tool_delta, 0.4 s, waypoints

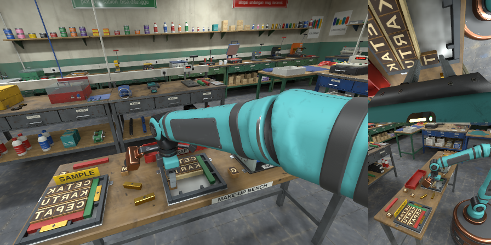R -70 456 471, 0 100 0, 29 0 -96, 47. Camera 498, -2 43 90, 100 5 0

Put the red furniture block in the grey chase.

R468469470499499500500
